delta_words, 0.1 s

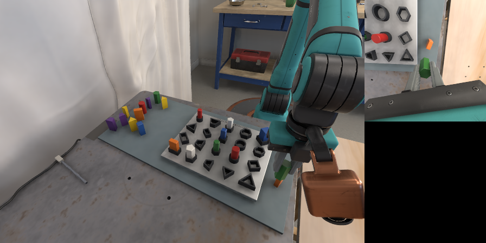R 221 382 258, 0 100 0, 97 0 -26, 22. Camera 1244, -4 65 75, 100 6 0

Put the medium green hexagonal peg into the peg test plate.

R right 1 up 9 away 73 ccw 6 close 22
